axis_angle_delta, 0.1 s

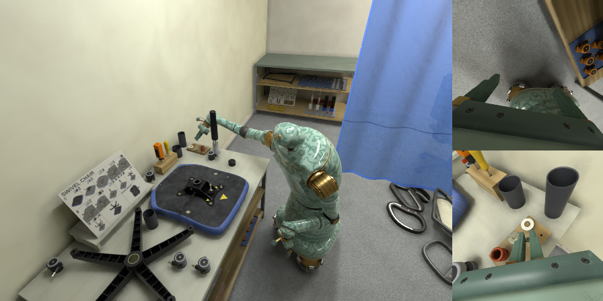R 592 -735 729, 71 5 -71, 7 -100 0, 10. L 365 195 428, -1 -15 -99, -8 -98 15, 110. Base. Camera 941 913 1745, -28 -78 -57, -93 37 -5

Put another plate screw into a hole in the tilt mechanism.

right position: 0.5 0.2 6.2; rotation: 0.16 0.13 -0.98 2.6; gripper: 0.8
left position: 0.0 0.0 0.0; rotation: -0.98 -0.19 0.07 0.1
base: 0.0 0.0 0.0
